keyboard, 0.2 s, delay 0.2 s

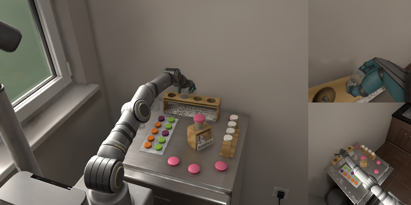R 95 772 1255, -18 89 42, 94 3 33, 39, tips 16 11 105, 17 63 105, 3 62 105. Base. Camera 906, -5 55 83, 100 8 0

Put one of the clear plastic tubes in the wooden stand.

> a2 r17 w1 q1 z19 thumb -2 -6 0 index 0 7 0 middle 0 8 0
